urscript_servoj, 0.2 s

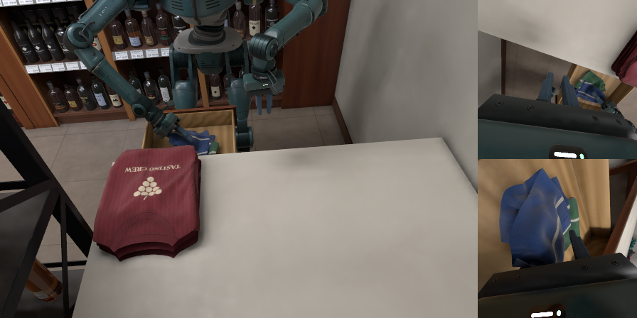R joints 79 31 -135 91 -116 -6 -81, 437 -63 733, 21 69 -69, 21 66 72, 45. L joints 94 36 -94 72 -87 89 46, 568 233 984, 1 0 -100, 16 -99 0, 18. Torso joints 401. Base. Camera 1409 209 1678, -68 -5 -73, -1 100 -6
servoj([1.3805, 0.5494, -2.3645, 1.5924, -2.0310, -0.1063, -1.4097]) # right
rq_move(150) # right
servoj([1.6429, 0.6250, -1.6400, 1.2596, -1.5113, 1.5573, 0.7957]) # left
rq_move(214) # left
set_torso([0.401])
set_base([0.000, 0.000, 0.0000])

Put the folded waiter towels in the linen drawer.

servoj([1.4448, 0.5250, -2.4188, 1.6209, -2.0168, -0.0720, -1.3745]) # right
